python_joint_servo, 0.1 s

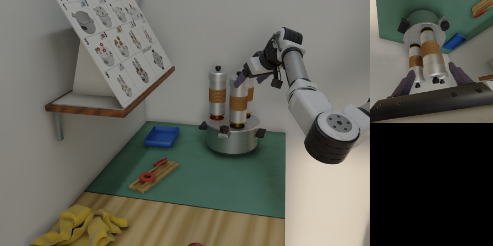R joints -62 80 68 135 105 73 150, 692 -107 282, 54 -47 -70, 65 76 0, 84. Torso joints 667. Base. Camera 466 1092 633, 33 -86 -38, -94 -35 -1
arm.servo_j([-1.089, 1.389, 1.195, 2.349, 1.834, 1.268, 2.613])
arm.gripper.move(0.084)
torso.move(0.667)
base.move(0.000, 0.000, 0.000)

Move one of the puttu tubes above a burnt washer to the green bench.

arm.servo_j([-1.083, 1.384, 1.210, 2.341, 1.848, 1.261, 2.615])
